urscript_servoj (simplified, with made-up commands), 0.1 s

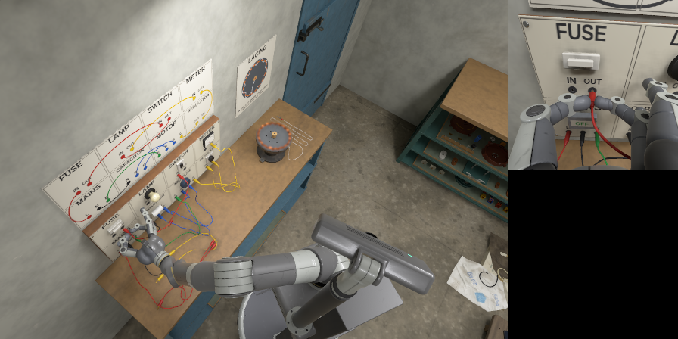R joints -87 56 -23 104 65 -64 105, 490 626 1094, 86 50 -12, 51 -86 0, 5, tips 0 -16 158, 30 94 177, 0 12 161, -30 94 176. Torso joints 886. Base. Camera -119 443 2381, 47 -26 -85, -38 -92 7
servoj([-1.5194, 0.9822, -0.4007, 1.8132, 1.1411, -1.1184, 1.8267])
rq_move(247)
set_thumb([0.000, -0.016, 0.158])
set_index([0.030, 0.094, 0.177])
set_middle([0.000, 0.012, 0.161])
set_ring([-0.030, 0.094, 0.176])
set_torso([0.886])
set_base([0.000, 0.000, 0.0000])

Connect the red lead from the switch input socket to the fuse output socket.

servoj([-1.5253, 1.0147, -0.4083, 1.8010, 1.1640, -1.1820, 1.8717])
rq_move(255)
set_thumb([0.000, -0.002, 0.149])
set_index([0.030, 0.094, 0.176])
set_middle([0.000, -0.011, 0.146])
set_ring([-0.030, 0.094, 0.177])
set_base([0.000, 0.000, 0.0001])
